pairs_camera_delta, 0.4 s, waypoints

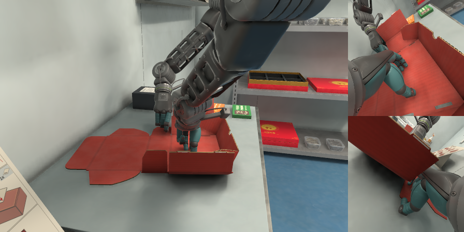R -27 53 983, 0 97 25, -2 25 -97, 28, tips 16 17 106, 16 77 108, 6 43 74, -10 40 66. L 48 107 791, 0 93 36, 8 35 -93, 69, tips 16 -3 124, 24 -90 125, 6 -83 124, -10 -40 65. Base. Camera 1254, 0 -94 -35

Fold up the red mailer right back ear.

R: position x=+0 y=-2 z=-4 rotation rx=-0.1 ry=+0.0 rz=+0.0 grip=-1 thumb thumb_x=+0 thumb_y=+0 thumb_z=+0 index index_x=+0 index_y=+0 index_z=+0 middle middle_x=+0 middle_y=+0 middle_z=+0 ring ring_x=+0 ring_y=+0 ring_z=+0 | L: position x=+2 y=+17 z=+0 rotation rx=-0.1 ry=+0.2 rz=+0.4 grip=-15 thumb thumb_x=-1 thumb_y=-6 thumb_z=+0 index index_x=-1 index_y=+3 index_z=+1 middle middle_x=+0 middle_y=-4 middle_z=+1 ring ring_x=+0 ring_y=+0 ring_z=-1 | base forward=+0 left=+0 turn_left=+0.0
